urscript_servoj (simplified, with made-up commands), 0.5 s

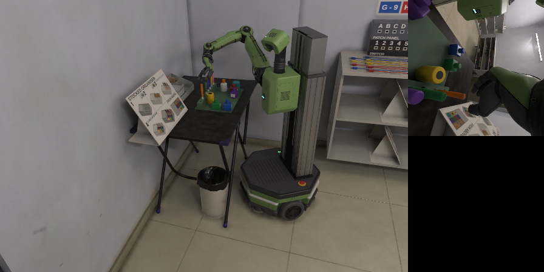R joints -1 123 113 49 37, 459 -235 876, 70 32 -64, -42 91 -1, 28, tips 14 25 125, 24 68 126, 7 68 126, -10 40 66. Torso joints 335. Base. Camera 775 1610 1628, -14 -84 -53, -98 20 -6
servoj([-0.0128, 2.1400, 1.9658, 0.8537, 0.6402])
rq_move(181)
set_thumb([0.014, 0.025, 0.125])
set_index([0.024, 0.068, 0.126])
set_middle([0.007, 0.068, 0.126])
set_ring([-0.010, 0.040, 0.066])
set_torso([0.335])
set_base([0.000, 0.000, 0.0000])

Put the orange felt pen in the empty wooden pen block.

servoj([-0.0905, 2.1038, 1.9549, 0.8823, 0.5426])
set_thumb([0.015, 0.025, 0.125])
set_middle([0.007, 0.068, 0.125])
set_ring([-0.010, 0.040, 0.065])
set_base([0.000, 0.000, -0.0001])
